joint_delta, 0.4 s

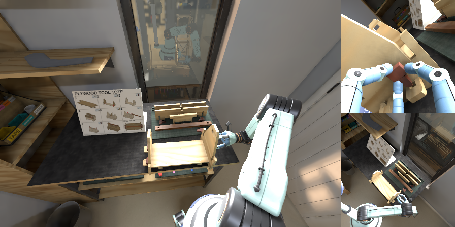R joints 56 65 96 52 105 -6, 315 -179 78, 28 96 2, 26 -5 -96, 24, tips 0 -19 146, 18 10 146, -18 10 146. Torso joints 302. Base. Camera 46 180 696, 65 -25 -72, -37 -93 0

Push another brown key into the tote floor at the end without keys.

R497518489502500495485t499506498i491498497m513492493 B500500500
